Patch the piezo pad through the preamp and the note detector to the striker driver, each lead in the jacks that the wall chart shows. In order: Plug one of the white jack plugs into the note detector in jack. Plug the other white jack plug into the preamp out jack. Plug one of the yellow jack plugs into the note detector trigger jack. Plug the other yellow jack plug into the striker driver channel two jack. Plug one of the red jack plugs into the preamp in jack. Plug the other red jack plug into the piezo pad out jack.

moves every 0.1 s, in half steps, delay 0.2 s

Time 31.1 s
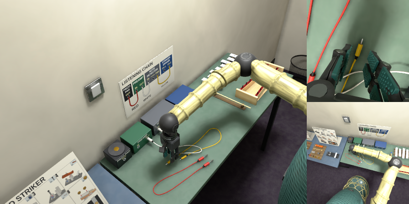C542 R498773450500600500433500574036e593696521

R502512500500502500485
R504524502
R506532503500502500500
R504530502e504522504
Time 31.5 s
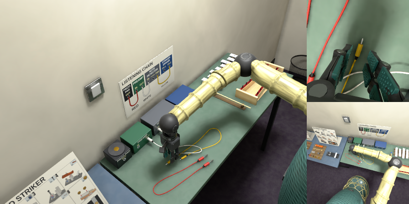C542 R498775450500600500433500575021e594697521

R502522500
R500514500
hold
hold
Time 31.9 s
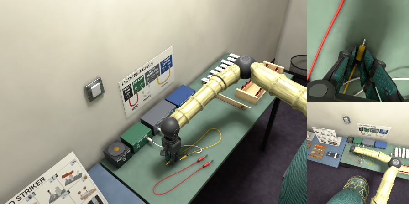C542 R499780450500600500434500575021e594700521

R500500500500500500479
hold
hold
hold
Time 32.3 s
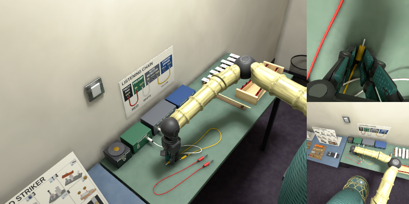C542 R499780450500600500434500575010e594700521

hold
hold
R502484500499504506500
R504468504495510513500
R512452513490516521500e561494535
